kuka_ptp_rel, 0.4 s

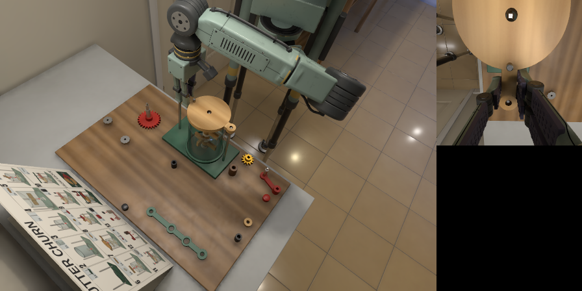R joints -38 112 61 121 -123 -101 14, 523 -169 207, 1 1 -100, 96 -27 1, 20. Torso joints 619. Base. Camera 1025 50 807, -54 -11 -84, -36 93 11

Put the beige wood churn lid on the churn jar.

PTP_REL {A1 -0.40, A2 0.04, A3 1.07, A4 0.89, A5 0.49, A6 1.27, A7 0.13}
GRIP(10.6)
SET_torso({t1 -1.1})
